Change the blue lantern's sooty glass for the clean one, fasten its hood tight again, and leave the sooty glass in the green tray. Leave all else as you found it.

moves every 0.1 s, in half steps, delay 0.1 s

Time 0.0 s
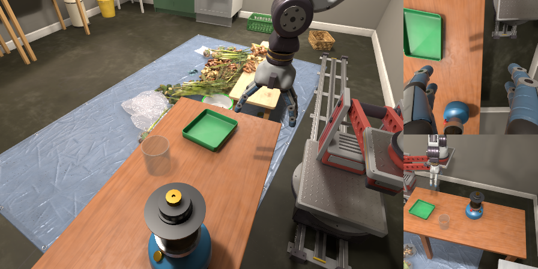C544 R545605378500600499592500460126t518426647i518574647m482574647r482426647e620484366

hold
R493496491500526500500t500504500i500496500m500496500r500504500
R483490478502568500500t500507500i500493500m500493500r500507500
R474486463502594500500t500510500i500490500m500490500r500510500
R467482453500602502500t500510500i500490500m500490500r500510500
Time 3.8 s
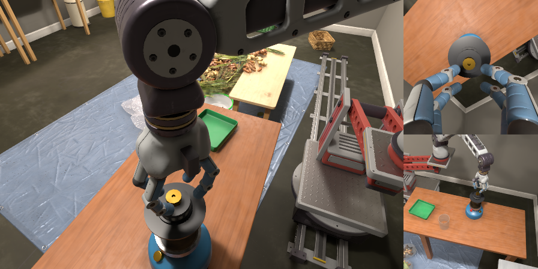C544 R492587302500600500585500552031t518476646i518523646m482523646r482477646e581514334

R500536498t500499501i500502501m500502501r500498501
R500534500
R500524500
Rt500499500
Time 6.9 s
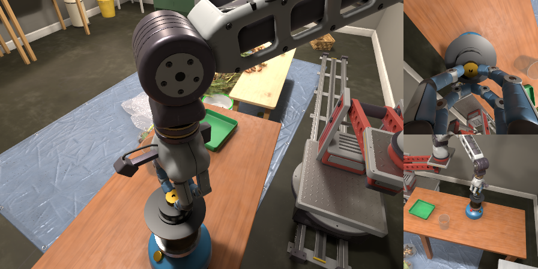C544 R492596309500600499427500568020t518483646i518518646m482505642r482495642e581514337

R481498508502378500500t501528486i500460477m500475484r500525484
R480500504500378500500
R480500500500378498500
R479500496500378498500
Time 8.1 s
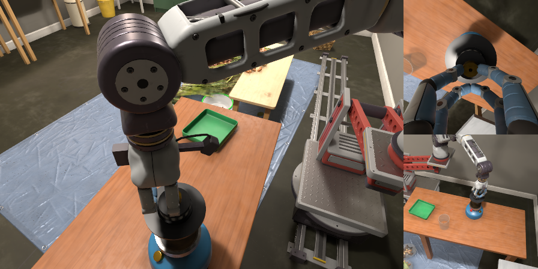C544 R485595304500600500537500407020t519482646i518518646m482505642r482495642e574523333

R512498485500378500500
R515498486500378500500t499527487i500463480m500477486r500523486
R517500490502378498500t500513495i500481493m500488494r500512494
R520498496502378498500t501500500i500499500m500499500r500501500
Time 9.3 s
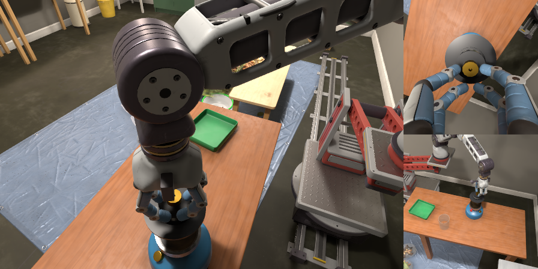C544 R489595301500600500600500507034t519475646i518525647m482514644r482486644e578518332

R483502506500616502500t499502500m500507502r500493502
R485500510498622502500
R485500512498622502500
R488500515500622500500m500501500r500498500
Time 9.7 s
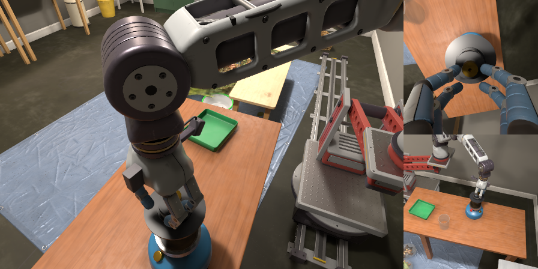C544 R486595303500600500572500430033t518476646i518525646m482523646r482477646e576521333

R492502517500622500500m500501500r500499500
R496500519500624502500
R502500518500624502500
R504498518498622502500
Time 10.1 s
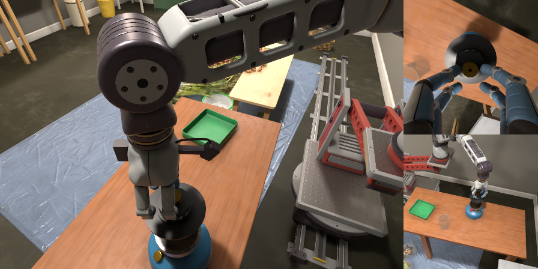C544 R485595307500600501478501402033t518476646i518525646m482524646r482476646e574522334

R508500517498622502500
R512500515498622500500
R515500512500622500500
R517500508500622500500
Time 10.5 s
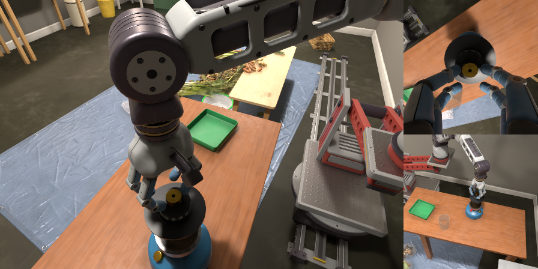C544 R486595310500600500416500446033t518476646i518525646m482524646r482476646e576519336

R518500502500622502500
R520498500500622502500
R520500496498622500500
R517500492498622500500
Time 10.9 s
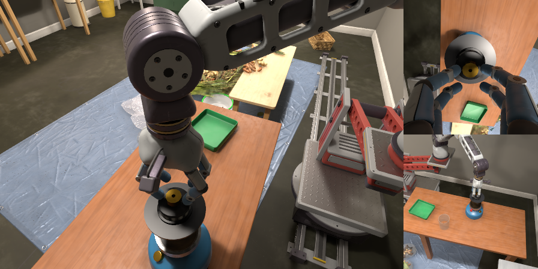C544 R491595310500600500409500542033t518476646i518525646m482524646r482476646e580515337

R515500486500624502500
R510500483500624502500
R508500483500622500500
R504500481498622500500
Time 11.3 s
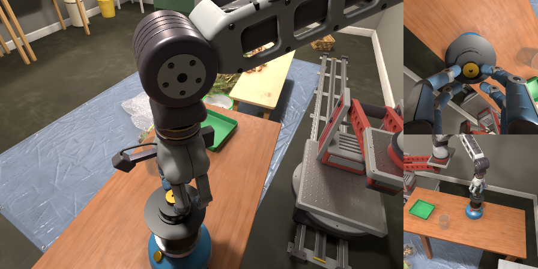C544 R493595307500600500477500597033t518476646i518525646m482524646r482476646e581513336

R500500480500622502500
R494500483500622502500i500499500m500499500r500501500
R490500483500622500500t500504500i500496500m500496500r500504500
R488500487498618500500t500507500i500492500m500492500r500508500
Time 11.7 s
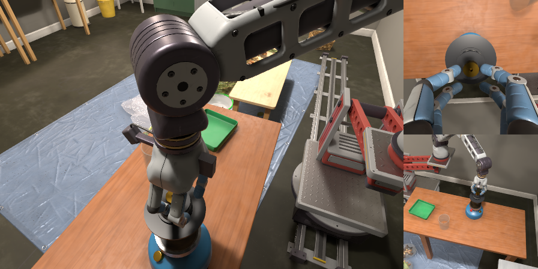C544 R493595303500600500553500585032t518476646i518524646m482524646r482476646e581514334

R493502491500578502500t500510500i500490500m500490500r500510500
R496500496500532502500t500503500i500495499m500495499r500505499
R498500500500506500500t500506497i500489496m500491496r500509496
Rt500510495i500482492m500487493r500513493
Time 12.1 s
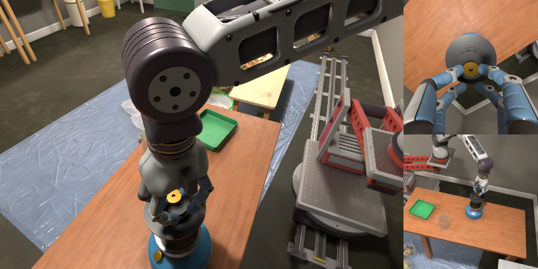C544 R491595302500600500585500552023t518481647i518520647m482515646r482485646e580516333

R502500500500494500500
R506500503500454500500t500513496i500481493m500490497r500510497
R509500511500408500500m500494499r500506499
R510498515500384498500
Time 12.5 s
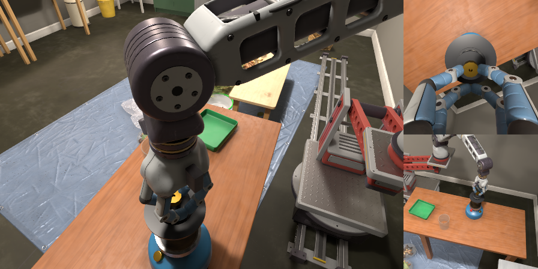C544 R492595303500600500563501577020t518482646i518519646m482506642r482494642e581515334

R508498517502378498500
R504500520502376500500
R498500520500376500500
R494500519500378498500
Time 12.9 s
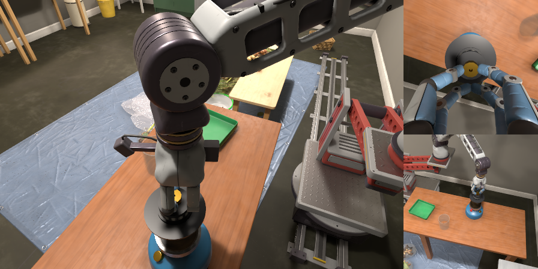C544 R493595307500600500479500598020t518482646i518519646m482506643r482494643e582513336

R490500517502378498500
R487500514502378500500
R483500512500378500500
R481500508500376498500
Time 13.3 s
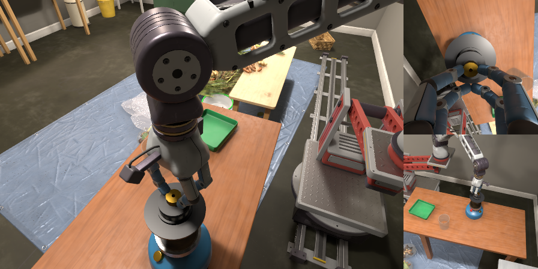C544 R492595310500600500416500555020t518482647i518519646m482506643r482494643e581514337

R480500502500376498500
R480500498500378500500
R481500494500378500500
R483500490502378500500
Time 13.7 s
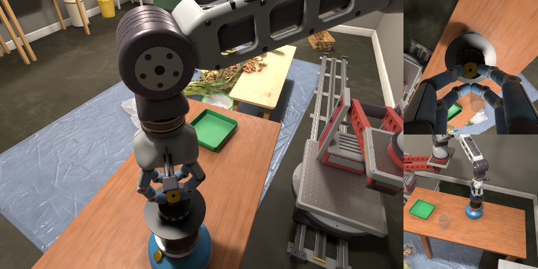C544 R487595310500600500409500458020t518482647i518518646m482506643r482494643e577518337

R484500486502378500500
R488500483500378500500
R492500483500378498500
R496500480500376498500
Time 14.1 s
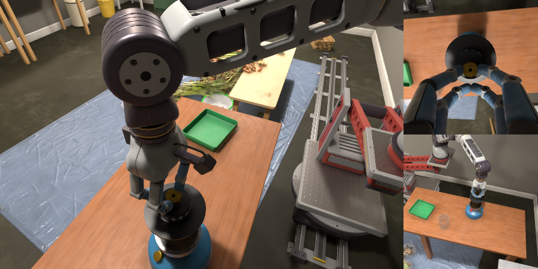C544 R484595307500600500477500403020t518482647i518518646m482506643r482494643e574522335

R502500480500376500500
R506500481500378500500
R510500483502378500500
R512500485502378498500
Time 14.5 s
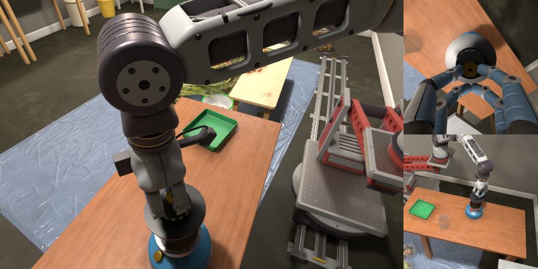C544 R485595303500600500553500415020t518482647i518518646m482506643r482494643e575523333

R515500488500378498500t500511496i500486495m500495498r500504498
R517500492500378498500t500504498i500494498m500498499r500502499
R518500496500382500500t500499500i500501500m500501500r500499500
R512500499500422500500
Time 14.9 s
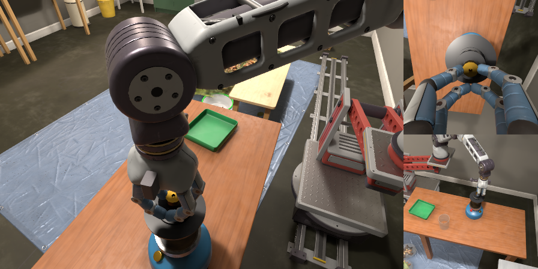C544 R488595301500600500599500488022t518481647i518519647m482506643r482493643e577520332

R504500500500470500500t500499500m500501500r500499500
R500500500500494500500t500499500i500501500m500501500r500499500
Rt500497500i500502500m500503500r500497500
Rt500494500i500506500m500510502r500490502
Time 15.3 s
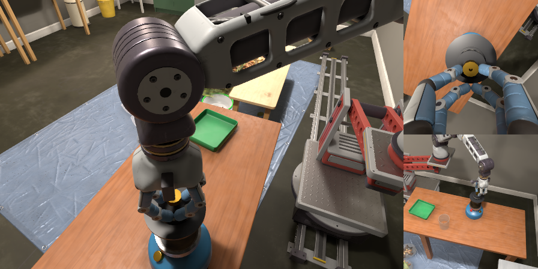C544 R489595301500600500599500512025t518479647i518521647m482508643r482492643e578518332

Rt500496500m500513503r500487503
R498500500500512500500i500503500m500512503r500488503
R492500501500556500500i500500499m500508502r500492502
R486500502500598500500i500499500m500505501r500495501
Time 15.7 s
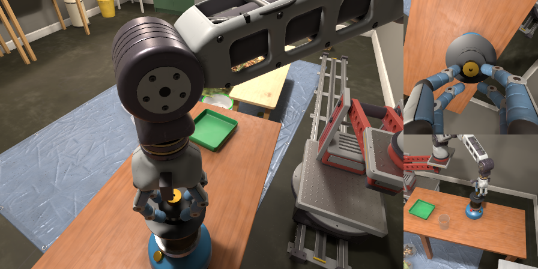C544 R489595301500600500600500495035t518475647i518525647m482521646r482479646e578519332

R483500506500618500500
R483500510500622502500
R485500514498624502500
R490502515498622502500
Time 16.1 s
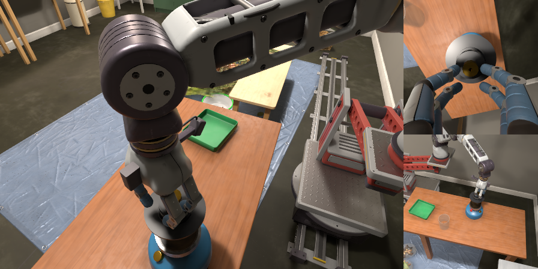C544 R486595303500600500569501427034t518475647i518525647m482524646r482476646e575522332

R492500519500622500500
R496500519500622500500
R502500518500622502500
R506498517500622502500
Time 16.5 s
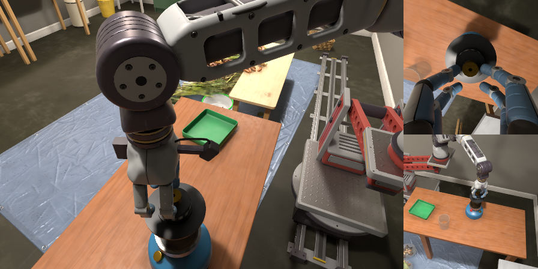C544 R484595306500600500486500401034t518475647i518525647m482524646r482476646e574523334

R510500517498624502500
R512502515498624500500
R517498510498622500500
R517500506500622500500
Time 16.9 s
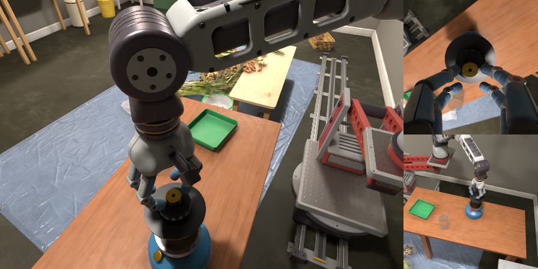C544 R486595310500600500413500450034t518475647i518525647m482524646r482476646e576519336

R518498502500622502500
R520500498500622502500
R519500494500622502500
R517500490500622500500
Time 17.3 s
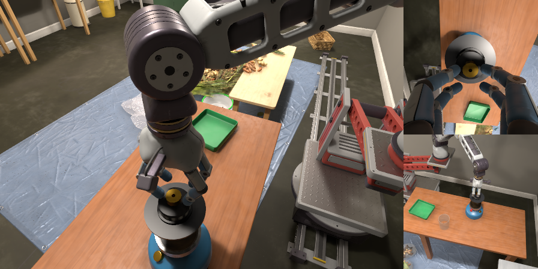C544 R491595310500600500407500536034t518475647i518525647m482524646r482476646e579515337

R513500488498622500500
R510500485498624502500
R508500483500624502500
R504500479500622500500
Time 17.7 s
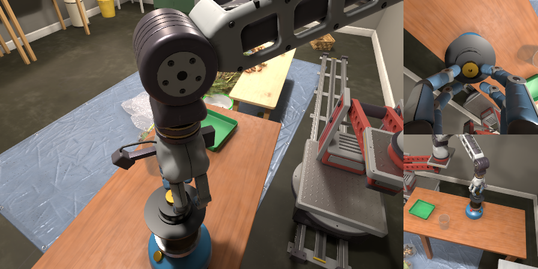C544 R494595307500600500482500598034t518475647i518525647m482524646r482476646e582513336

R498500480498622500500
R494500483500622502500t500503500i500497500m500498500r500501500
R490500485500622502500t500506500i500494500m500495500r500505500
R488502487500612500500t500509500i500491500m500492500r500508500
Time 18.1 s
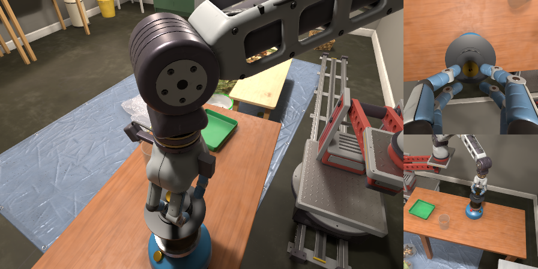C544 R492595303500600500565500576029t518478647i518523647m482522646r482477646e581515334

R491500493500568500500t500506499i500494499m500496500r500506500
R496500496500524500500t500501499i500499499m500495500r500504500
R500500500t500502499i500497499m500498500
Rt500507498i500490497m500493498r500506498
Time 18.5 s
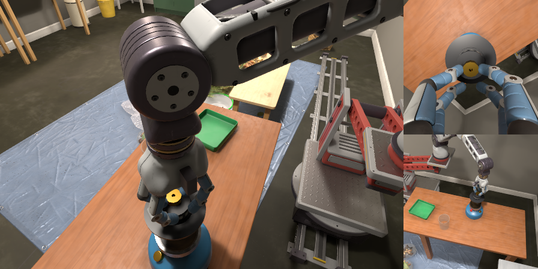C544 R491595302500600500585500552024t518480647i518521647m482516646r482483646e579517333

R502500502500488500500t500512496i500483494m500488495r500513495
R507500505500446500500t500515494i500479492m500484493r500516493
R511500511500402500500
R510498517500380500500m500493497r500507497
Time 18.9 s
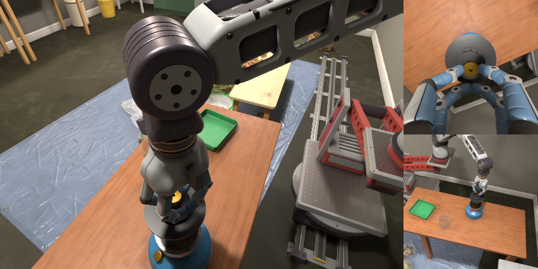C544 R492595303500600500568500573021t518482646i518519647m482506642r482494642e580516333

R506498519500378498500
R502498520500378498500
R498500518500378500500
R494500519500378500500
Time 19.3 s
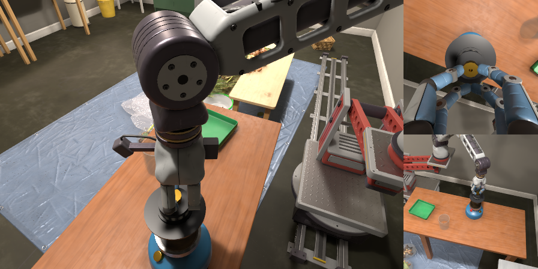C544 R493595307500600500475501597021t518482646i518519647m482506642r482494642e582513336

R490498517502376500500
R485498514502376500500
R483500510500378498500
R481500506500378498500
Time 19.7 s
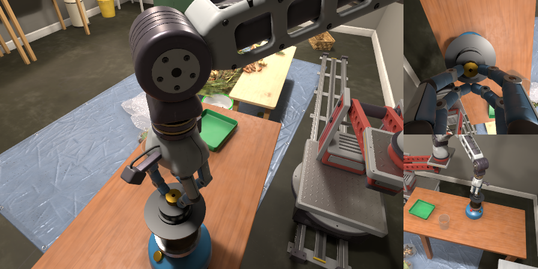C544 R491595310500600500409500540021t518482646i518519647m482506642r482494642e580515337

R480498502500378500500
R480498498500378500500
R481500494500378500500
R483500490500376500500
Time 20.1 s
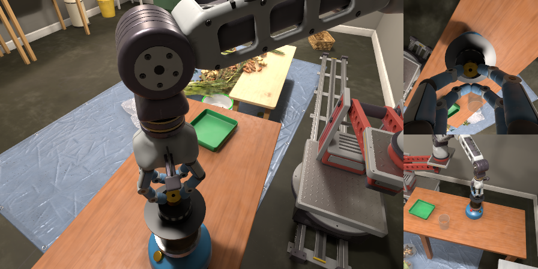C544 R487595310500600500407500464021t518482646i518518646m482506642r482494642e577517337

R486498485502376500500
R490500483502378498500
R494500481502378498500
R496498480500378498500
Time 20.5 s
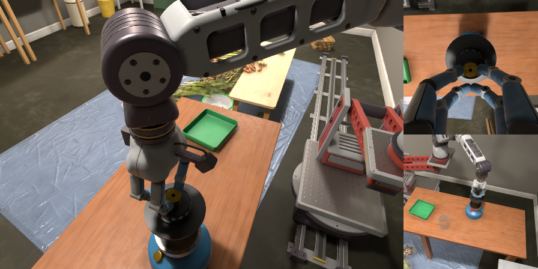C544 R485595307500600500470500405021t518482646i518518646m482506642r482494642e575521335

R502498480500378498500
R506498481500378500500
R510498483500376500500
R515498486500376498500
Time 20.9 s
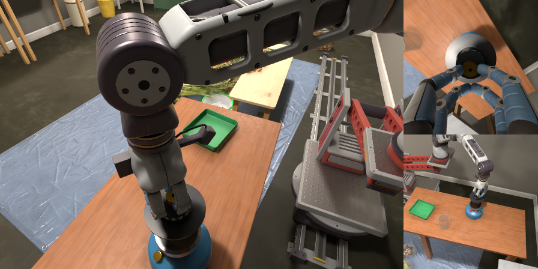C544 R485595303500600500556500417021t518482646i518518646m482506642r482494642e575523333

R517500488502378498500t500510496i500486495m500496498r500504498
R517498492502378500500t500503499i500496499m500499500r500501500
R516498498500390500500t500499500i500501500m500501500r500499500
R510498501500432500500
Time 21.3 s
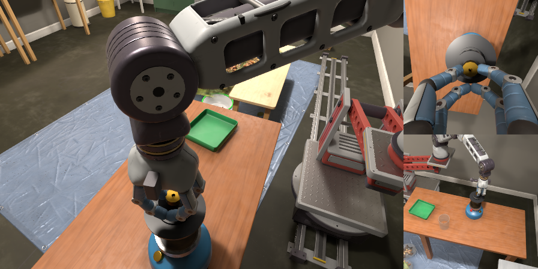C544 R489595301500600500600500492022t518481647i518519647m482507643r482493643e577520332

Rt500499500m500501500r500499500
R502500500500496500500t500499500i500501500m500501500r500499500
R500500500t500497500i500503500m500503500r500497500
Rt500495500i500506500m500511502r500489502
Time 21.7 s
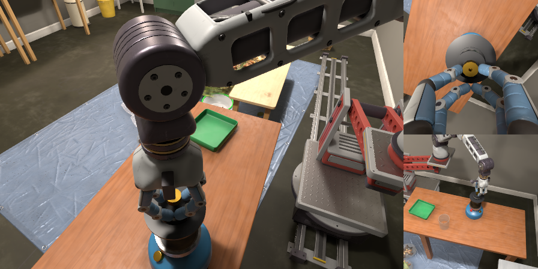C544 R490595301499600500599501512026t518479647i518521647m482508643r482492643e578518333

Ri500504500m500513503r500487503
R498500500500516500500t500498500i500502500m500512503r500488503
R490500501500560500500m500508502r500492502
R484500502500602500500
